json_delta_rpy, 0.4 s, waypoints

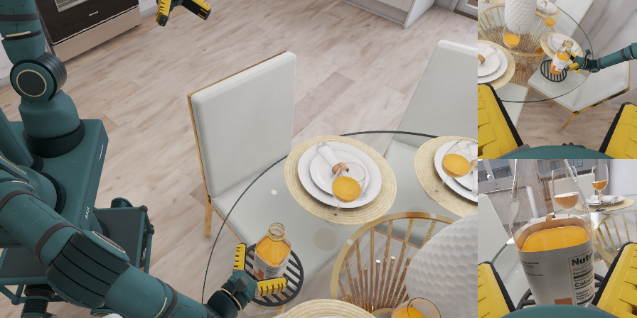R 634 -283 888, 71 70 0, 70 -71 0, 87. L 466 191 1247, 46 -77 -43, -78 -59 22, 87. Camera 533 -663 1740, 5 64 -77, 100 -6 2

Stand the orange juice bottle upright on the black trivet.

{"right": {"position": {"x": -34.4, "y": -34.5, "z": 60.5}}, "left": {"position": {"x": -0.1, "y": 0.2, "z": 0.1}}}
